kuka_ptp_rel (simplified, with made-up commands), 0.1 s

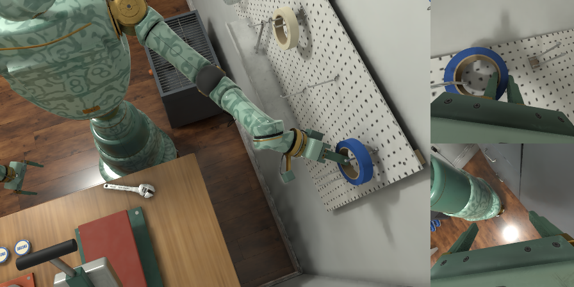R joints -2 58 -55 74 -75 32 -101, 193 -375 770, 11 45 -88, 89 -45 -12, 110. L joints 75 32 -17 51 137 82 -94, 649 627 1403, 49 80 -34, -50 -6 -87, 20. Torso joints 512. Camera 779 243 2252, -31 11 -95, 33 94 0

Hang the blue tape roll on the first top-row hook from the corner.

L: PTP_REL {A1 0.13, A2 -0.06, A3 -0.02, A4 -0.21, A5 0.00, A6 -0.08, A7 0.00}
L: GRIP(10.5)
